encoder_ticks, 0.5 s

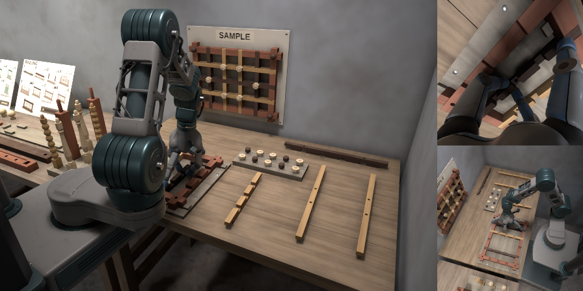R joints 78 -97 27 116 -10 36 -72, 410 -6 835, -5 13 -99, -11 99 13, 11, tips 0 -15 156, 115 0 146, 0 15 157, -118 0 143. Torso joints 573. Base. Camera -240 -612 1410, 71 51 -48, 56 -82 -3
2938,948,2357,3372,1938,2461,1227,11,0,-15,156,115,0,146,0,15,157,-118,0,143,573,0,0,2048

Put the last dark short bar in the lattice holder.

2942,941,2354,3379,1942,2449,1225,16,0,-17,156,113,0,147,0,17,157,-118,0,143,573,0,0,2048
